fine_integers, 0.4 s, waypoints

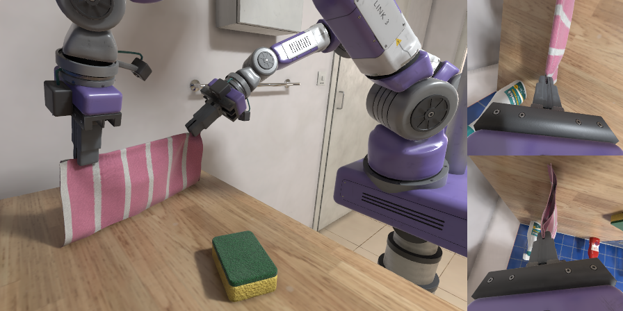R 338 465 1061, 6 80 -59, -91 -19 -36, 2. L 288 686 1054, 35 9 -93, -91 -18 -36, 3. Camera -154 749 1178, 74 -60 -31, -63 -78 1
33838,46456,106063,-18792,12676,5611,206,28758,68575,105368,-21891,17864,-3221,254

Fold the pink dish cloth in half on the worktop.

27465,45046,101591,-18714,11979,4741,0,22423,67181,101036,-21267,17310,-4030,0
